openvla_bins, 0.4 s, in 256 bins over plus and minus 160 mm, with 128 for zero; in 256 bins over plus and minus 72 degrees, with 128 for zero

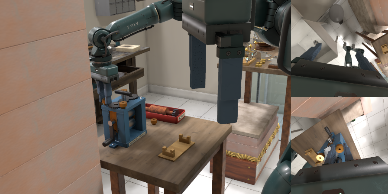R -135 8 1152, 4 94 34, -68 -22 70, 24. L 81 -4 424, 4 94 35, -12 -34 93, 110. Base. Camera 561, -4 -94 -35

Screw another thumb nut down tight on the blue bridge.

128 128 129 128 131 129 91 128 128 128 128 128 128 255 128 128 128
